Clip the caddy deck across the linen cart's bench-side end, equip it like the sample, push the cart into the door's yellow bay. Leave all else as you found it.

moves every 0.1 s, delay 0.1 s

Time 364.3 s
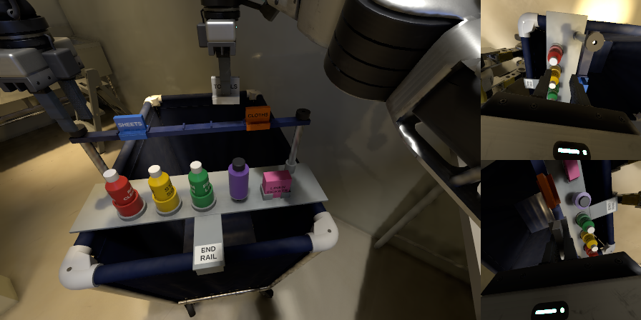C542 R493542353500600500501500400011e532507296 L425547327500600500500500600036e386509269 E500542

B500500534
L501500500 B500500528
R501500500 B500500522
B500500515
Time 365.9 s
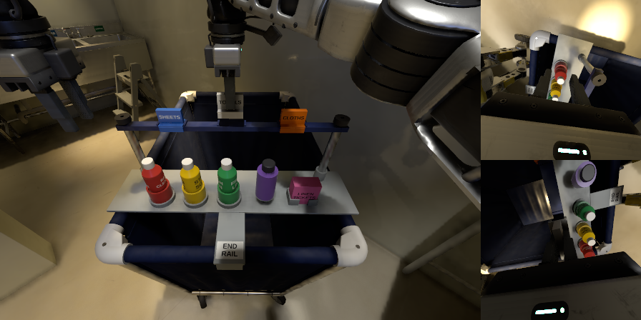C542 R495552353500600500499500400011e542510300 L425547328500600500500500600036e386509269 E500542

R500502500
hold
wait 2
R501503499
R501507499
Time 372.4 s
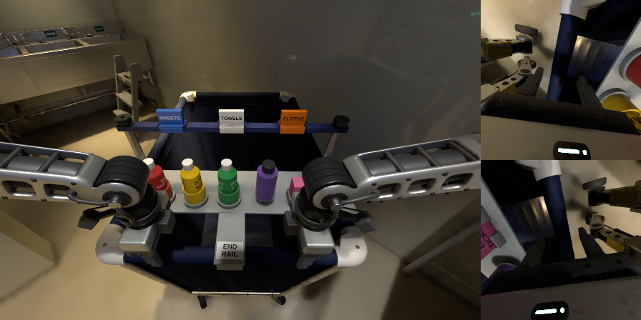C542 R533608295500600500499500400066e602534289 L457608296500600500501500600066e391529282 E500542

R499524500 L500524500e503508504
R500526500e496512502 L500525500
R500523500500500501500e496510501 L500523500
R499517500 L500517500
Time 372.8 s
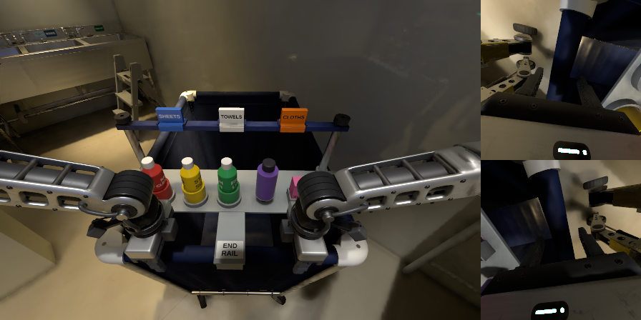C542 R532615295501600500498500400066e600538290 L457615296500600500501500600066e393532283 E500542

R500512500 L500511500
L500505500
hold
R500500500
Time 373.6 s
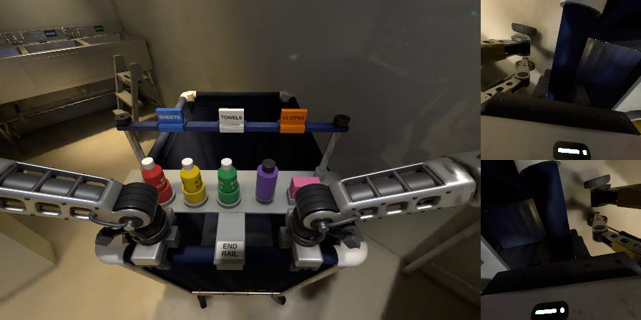C542 R532623295500600500498500400038e599541290 L457623296500600500501500600038e394535284 E500542

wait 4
E507498
E528492
E558483
E591473
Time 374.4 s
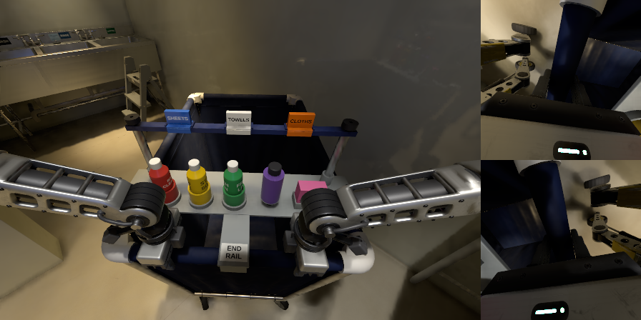C541 R536623293500600500492500400038e603541283 L462623298500600500508500600038e398535290 E504541

E619465
E639459
E646457
E642458
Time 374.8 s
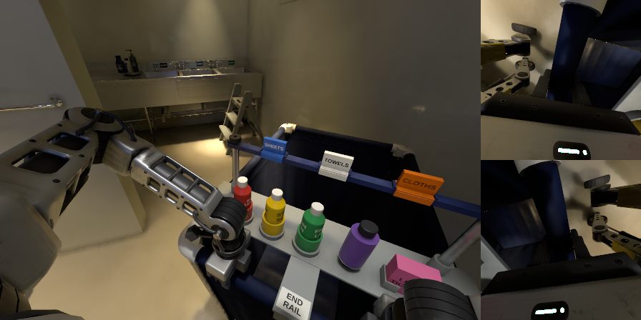C533 R564627265500600500444500417038e618545224 L502627307500600500556500583038e442539332 E533532

E626463
E600471
E566481
hold
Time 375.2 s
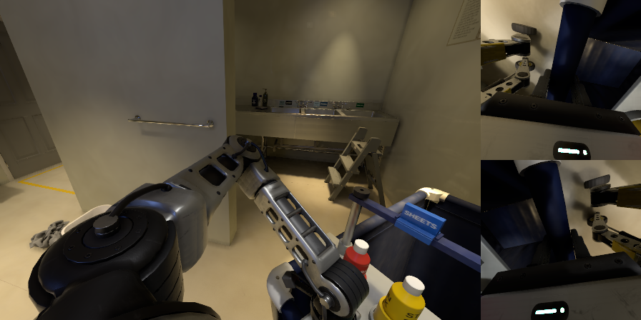C524 R575630227500600500410500457038e601549164 L543630295500600500590500543038e504543346 E564523

hold
hold
hold
hold
hold
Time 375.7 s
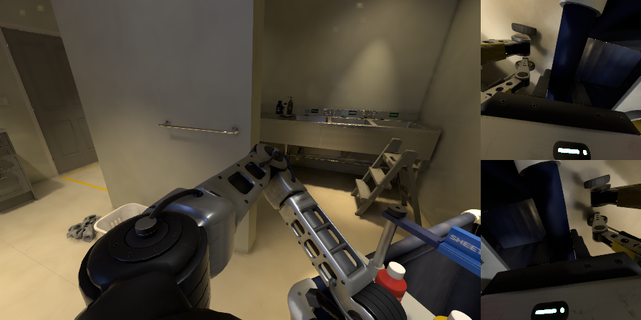C523 R575631221500600500407500464038e595549157 L548631291500600500593500536038e513543345 E568522

hold
E491503
E469512
E438524
E405536
E379546
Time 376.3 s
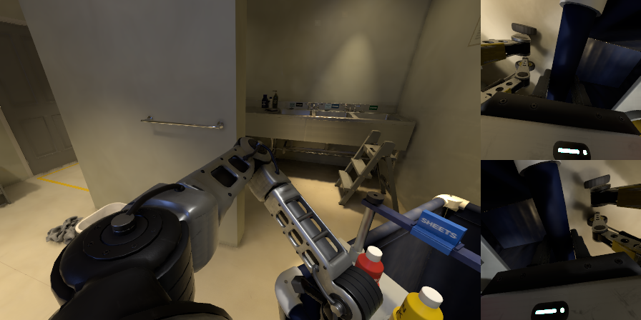C525 R575630229500600500411500454038e602548168 L540630296500600500589500546038e500542346 E562524

E362553
E357555
E364552
E383545
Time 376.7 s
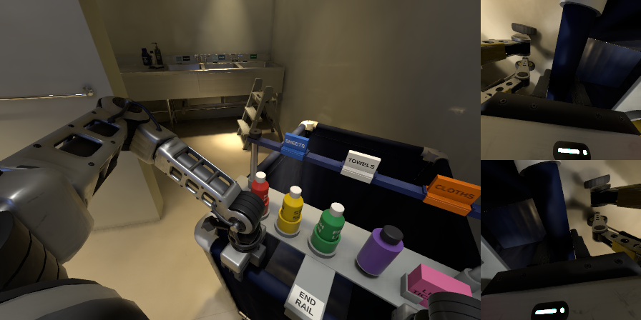C536 R565625265500600500442500418038e617544223 L503625307500600500557500582038e444538333 E534535

E413534
E448520
hold
hold
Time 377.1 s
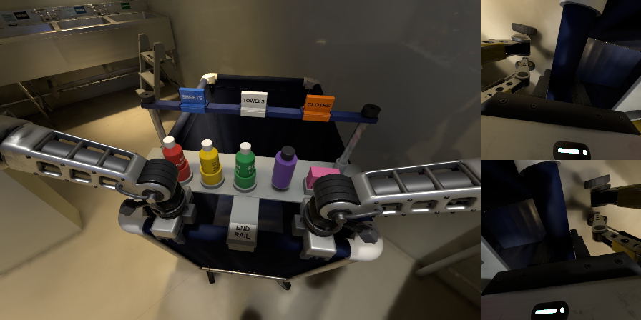C547 R538621293500600500490500401038e604539282 L463621300500600500510500600038e399533294 E505546

hold
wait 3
R500500502500498500500 L501500498500498500500
R501500504500496500500 L501500496500496500500
R503500510500492500500 L502500491500492500500
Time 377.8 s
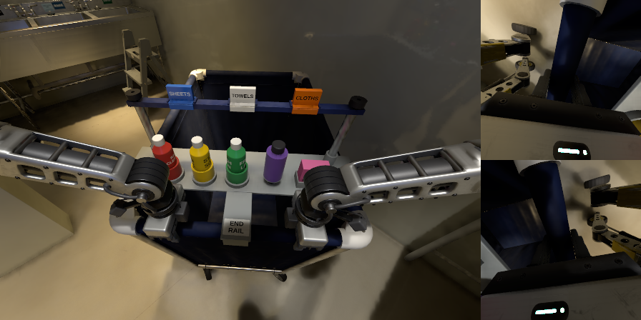C547 R536621295500600500493500400038e603539286 L461621299500600500507500600038e397533291 E503547

R504500517500488500500 L504500486499488500500
R503500525500484500500 L503500482498485501500
R500500531500482501500 L502500480498482501500
R497499535501482501500 L501500479497480501500
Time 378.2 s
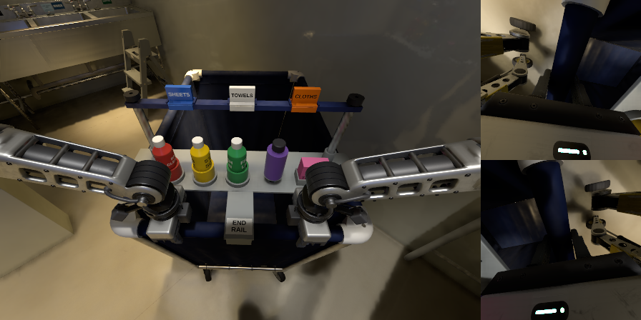C547 R538621297501600499501499400038e603538286 L463621298502600502500498600039e397534291 E503547

R495499536501482501500 L501500479497481501500
R493499535501484502500 L501500481496482501500
R494499533502486502500 L504499485496485501500
R494499531502488501500 L505499490496487501500
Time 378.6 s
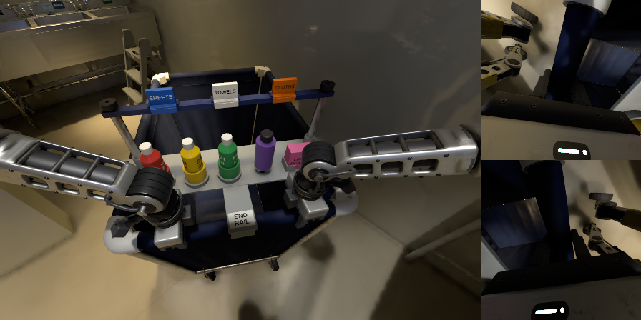C548 R538621308501600498521498402039e599537288 L465621295501600503480497598039e398537291 E503547

R495500531501489500500 L506499497497489500500
R496500531500490500500 L507499503498490499500
R497500532500490499500e481499511 L508499506499491498500
R496500533500491499500 L508499509499491498500
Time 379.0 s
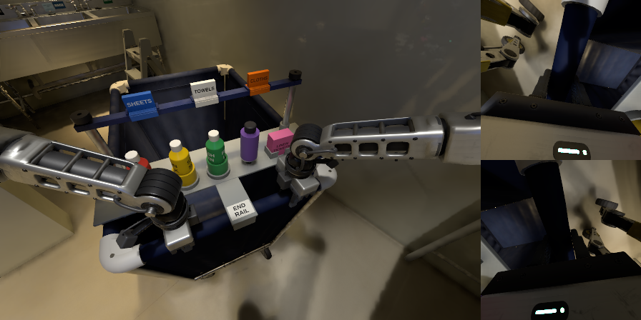C547 R535621325499600500542500409038e593537292 L467621294498600501457499590038e401539293 E503547

R495500532500491499500 L507499510499492498500
R494500525501493499500 L504499508499494498500
R495500516501496499500 L502499505500496498500
R498500506501499499500
